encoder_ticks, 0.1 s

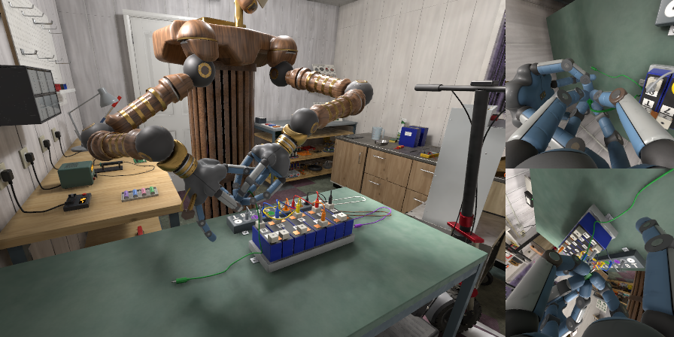R joints 99 59 -91 112 101 -80 -155, 527 -394 199, 18 69 -71, -97 24 -1, 6, tips 0 -13 162, 115 0 177, 0 13 162, -125 0 174. L joints 3 80 -98 90 98 -39 19, 529 -380 223, -18 -69 -70, -56 66 -50, 6, tips 0 13 179, 12 -1 179, 0 -13 180, -14 -1 179. Torso joints 438. Base. Camera 1030 -773 529, -71 62 -33, 65 76 1
3170,2725,1013,3325,3201,1142,284,6,0,-13,162,115,0,177,0,13,162,-125,0,174,2082,2958,929,3069,3166,1605,2261,6,0,13,179,12,-1,179,0,-13,180,-14,-1,179,438,0,0,2048

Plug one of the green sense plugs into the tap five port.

3170,2726,1013,3326,3200,1142,285,0,0,-7,157,115,0,177,-1,3,155,-127,0,173,2081,2958,928,3067,3166,1604,2261,0,0,-7,167,-17,1,160,0,15,160,15,1,160,438,0,0,2048
